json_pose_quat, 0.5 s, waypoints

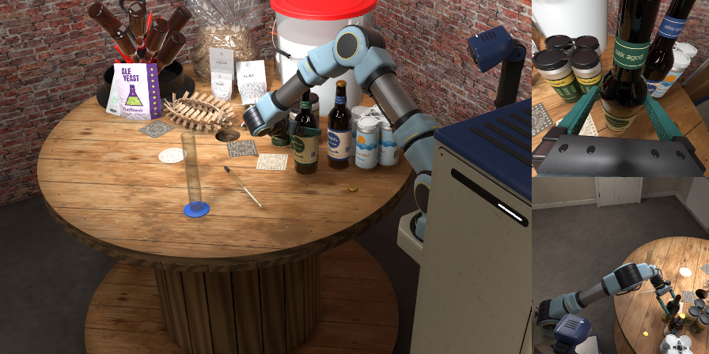R 134 -768 147, -80 -33 -50, -39 92 1, 80. Camera 1017 716 1136, -37 -74 -56, -88 47 -4
{"arm": {"position": [0.134, -0.768, 0.147], "rotation": [0.492, 0.173, -0.848, 0.096], "gripper": 0.080}}

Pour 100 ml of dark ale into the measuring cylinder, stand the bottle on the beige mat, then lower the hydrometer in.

{"arm": {"position": [0.125, -0.773, 0.115], "rotation": [0.509, 0.169, -0.838, 0.101]}}
